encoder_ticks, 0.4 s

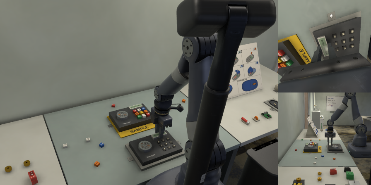R joints 4 25 117 0 38 86, 367 -21 49, -1 0 -100, -100 1 1, 23. Torso joints 499. Base. Camera -398 534 869, 73 -42 -54, -47 -88 5
2095,2331,3384,2053,2480,3026,23,499,0,0,2048

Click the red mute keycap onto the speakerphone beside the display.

2092,2330,3378,2047,2492,3035,38,499,0,0,2048
